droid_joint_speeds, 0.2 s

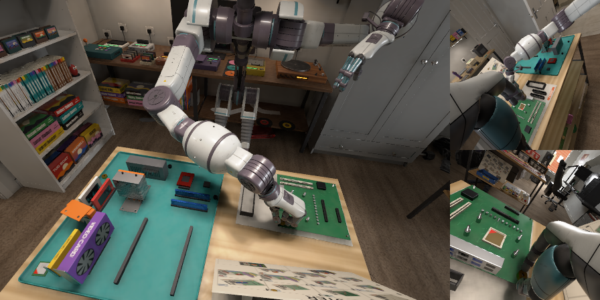R joints 88 8 -76 70 81 -54 -28, 752 251 43, 0 5 -100, 15 99 5, 4, tips 20 40 153, 24 74 155, 9 56 79. L joints 121 119 -70 139 119 -74 -17, 331 429 386, 0 0 -100, -77 64 0, 119, tips 21 12 152, 34 -127 155, 9 -129 155. Torso joints 477. Base. Camera 1156 66 694, -74 -7 -67, -15 99 7

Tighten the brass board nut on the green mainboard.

[0.00, 0.06, -0.05, 0.14, -0.25, 0.11, 0.46, 1.00, 0.000, 0.000, 0.000, 0.000, 0.000, 0.000, 0.000, 0.000, 0.000, 0.00, 0.00, 0.00, 0.00, 0.00, 0.00, 0.00, 0.00, 0.000, 0.000, 0.000, 0.000, 0.000, 0.000, 0.000, 0.000, 0.000, 0.000, 0.000, 0.000, 0.00]
